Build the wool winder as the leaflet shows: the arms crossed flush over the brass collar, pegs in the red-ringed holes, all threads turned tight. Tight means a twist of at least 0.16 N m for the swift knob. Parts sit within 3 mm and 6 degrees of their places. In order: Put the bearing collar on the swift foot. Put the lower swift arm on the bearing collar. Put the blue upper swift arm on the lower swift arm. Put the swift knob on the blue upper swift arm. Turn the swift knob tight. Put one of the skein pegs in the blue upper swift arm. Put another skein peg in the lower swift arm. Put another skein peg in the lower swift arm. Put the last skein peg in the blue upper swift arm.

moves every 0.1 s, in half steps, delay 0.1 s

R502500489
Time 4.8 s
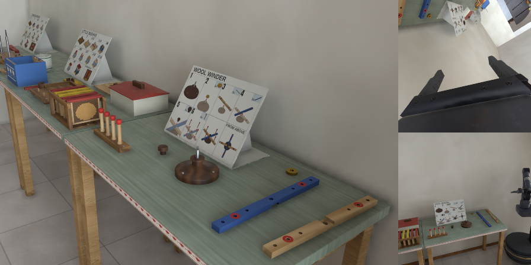C523 R602563408468508594412460473110e688507363

B500502499
R498500487 B501507497
B501514494
B502521492
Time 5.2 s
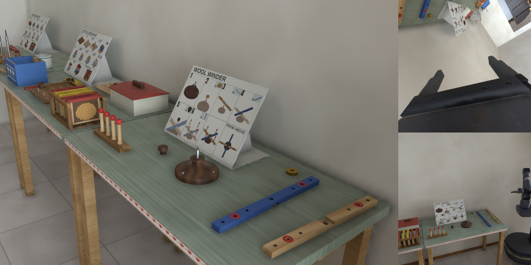C523 R601563408468508594412460474110e686507363

B502527489
B503533486
B503539483
B504545481
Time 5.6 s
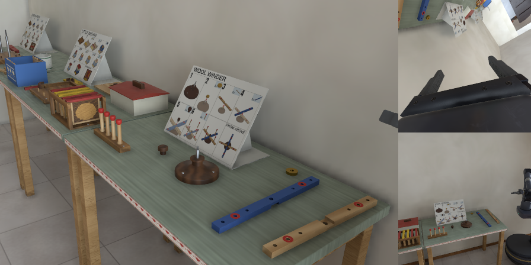C523 R589563407472508596411460477110e671507357

B505551478
B505556477
B505560475
R515500510 B506562474
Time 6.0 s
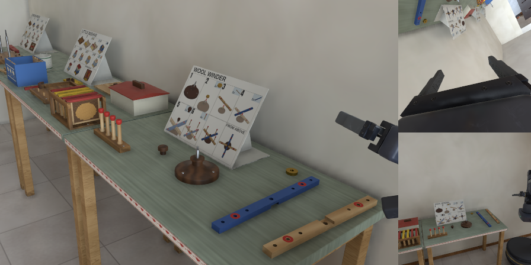C523 R571563403478507597410460483110e656507351

B507566472
R503500497 B507569471
R503500499 B507569470
B507571470
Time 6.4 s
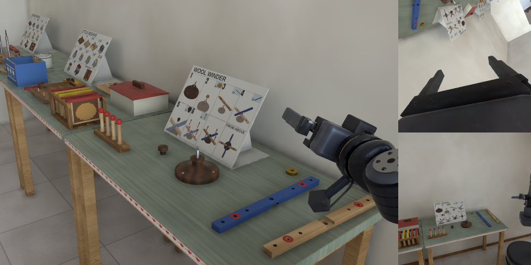C523 R550563405487508599409460491110e631508342

R504498495 B507571470
B507571470
B506571469
R485504508 B506569471
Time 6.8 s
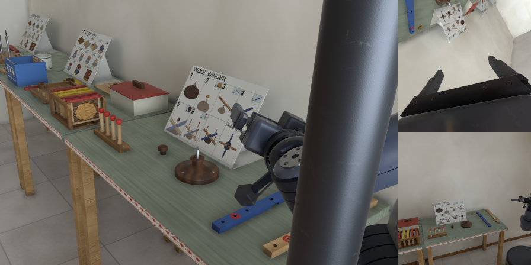C523 R524563407497507600409459500110e591507335

R491504510 B507566472
B507564473
B507561474
B506557476
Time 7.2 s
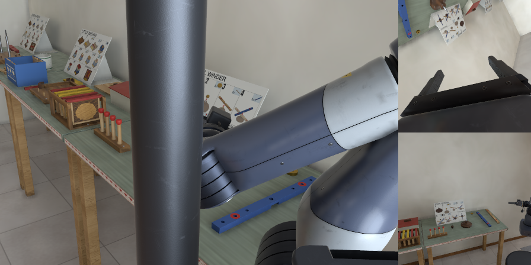C523 R501563412505507600409460508110e561506334

B505551479
B504546481
B504541483
B503535485
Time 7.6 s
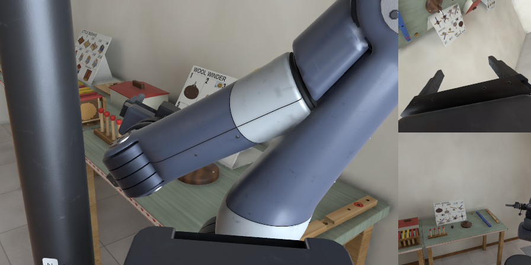C523 R486563416511507599409460513110e541506335

B502529488
B502522491
B501515493
B501508496
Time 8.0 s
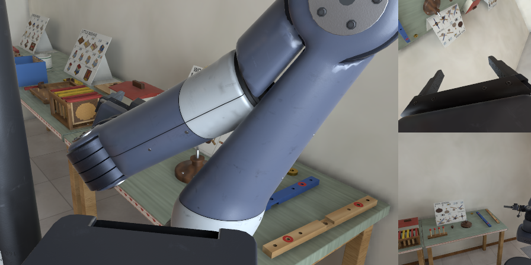C523 R479563419514507599410460516110e532506335

B501504498
B504506495
B508513489
B513521483
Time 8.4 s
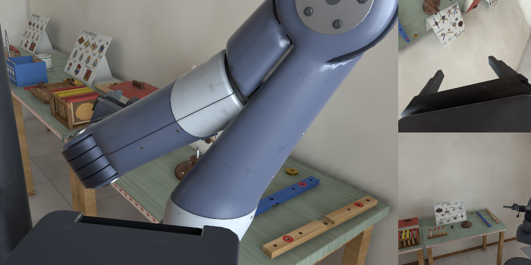C523 R478563420515507599410460517110e529506336

B517528478
B521534473
B525540467
B528545463
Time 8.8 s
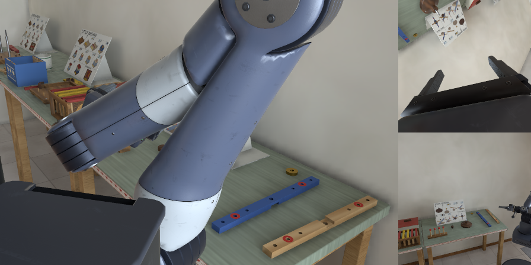C523 R471563433524507597412460525110e515506345

B531549459
B534553456
B536556453
B537557452
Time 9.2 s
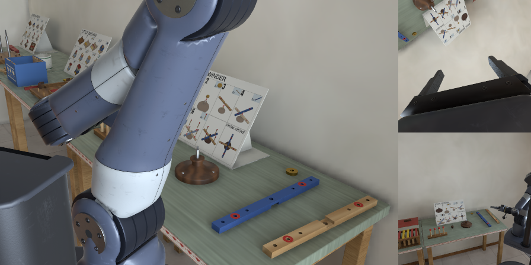C523 R464563453536507593416460536110e496506360

B538559450
B538558452
B538558452
B535555454
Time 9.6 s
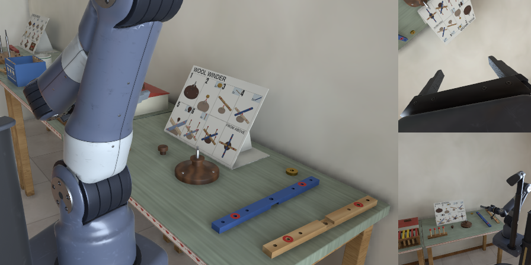C523 R459563478550507586422460548110e477506381

B534553456
B532549459
B529546462
B525541466
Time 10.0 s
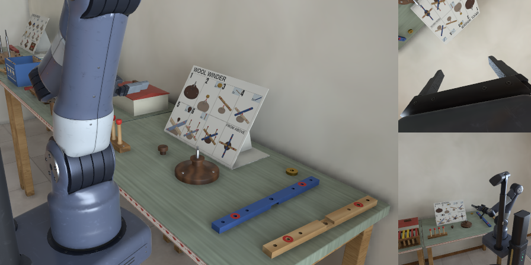C523 R458563498561507579429460558110e463506400

B521535471
B518528476
B514521482
B509515488
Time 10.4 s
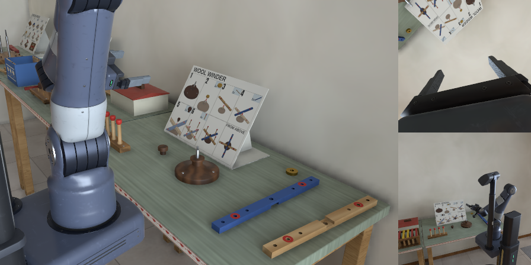C523 R459563509566507575433460563110e458506410

B503507495
hold
hold
hold
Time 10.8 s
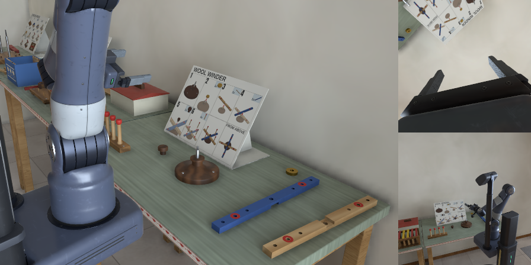C523 R459563511567507574434460564110e456506413

hold
R500502500
R502510499e500510500
R502522499e501524497
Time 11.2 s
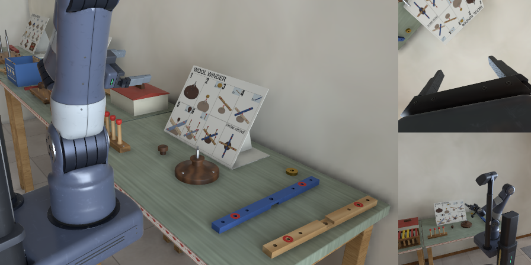C523 R459564511567507574434460564110e455507414

R500536500e500536500
R500546500e495538507
R501550502e493536508
R503546501e494538506
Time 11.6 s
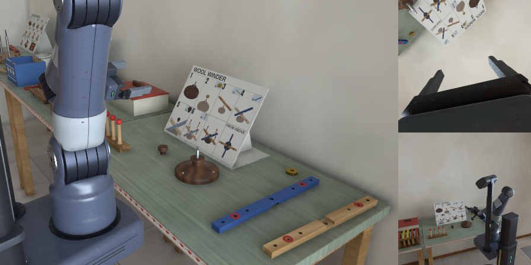C523 R459574511567507574434460564110e455514415

R502544499e498540501
R502540499e502540499
R500540500e502542499
R500540500e502542499
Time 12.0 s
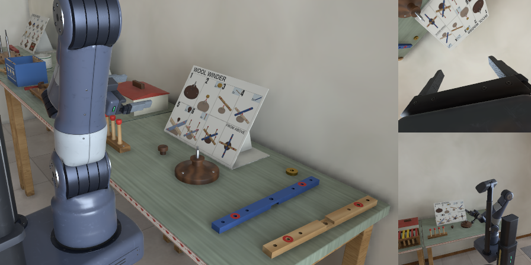C523 R459583511567507574434460564110e454523415

R500540500e502542499
R502538499e501542497
R502538499e501542497
R500536500e502542496
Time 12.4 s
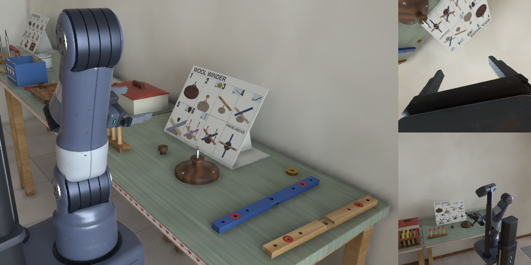C523 R459591511567507574434460564110e455530415

R500526500e508546486
Re507530489
R502502499
hold
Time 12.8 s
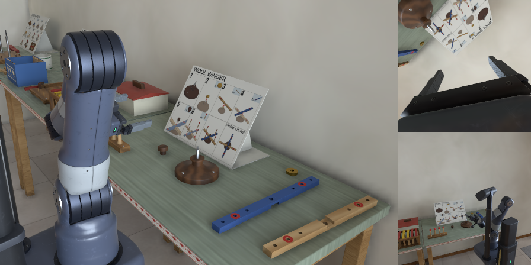C523 R459595511567507574434460564110e456539413

hold
hold
R513506502500506504500
R528512505500512512496
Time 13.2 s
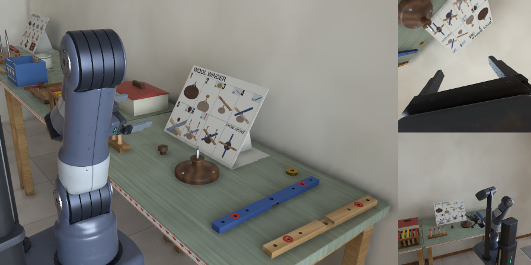C523 R460596511568508573436459565110e455538413

R549522509498522522500
R569530512499532531493
R580534512500540537500
R583534508502544540496
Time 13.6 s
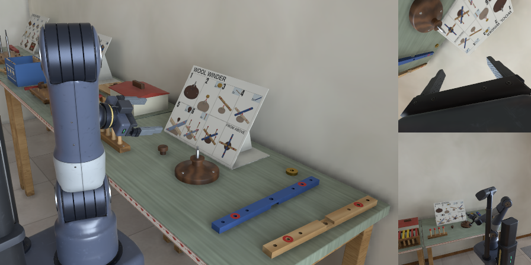C523 R471601513578521559456450575103e446536415

R583534508506544543500
R580530507510544542496
R576528505511544540500
R574528504513546539497
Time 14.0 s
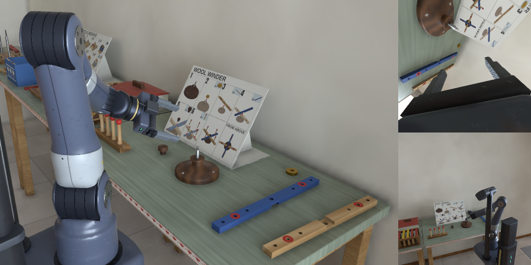C523 R489607515583544534500439579095e436533425

R570528506517546538500
R568526507521546537496
R568524507522546534500
R569526509522546534497
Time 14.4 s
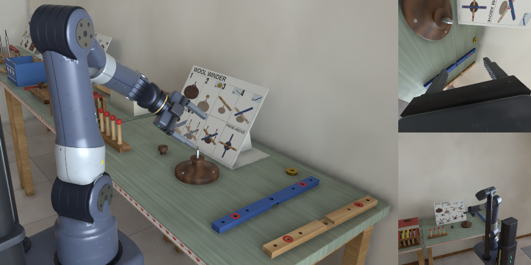C523 R506614517574566511548435559088e436531443

R570528511525544532500
R570528513526544529496
R571528515527546528500
R573530518529546527497
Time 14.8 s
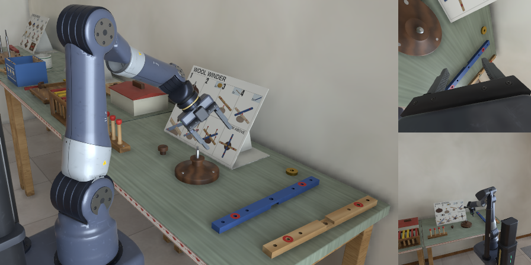C523 R520619519561579503575441529081e443532454

R575532519532546523500
R580536523531546522497
R584538526532546521500
R588542528534546520496
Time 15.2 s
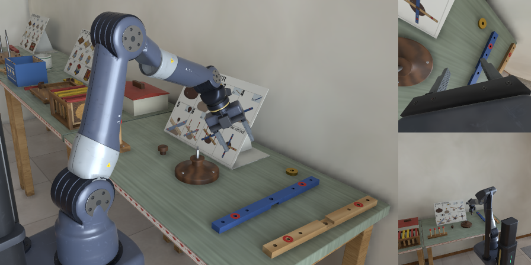C523 R539628525545589505588457482075e461538468

R590544532535546517500
R590546536534544515500
R591548538533544513500
R589548539531542510495
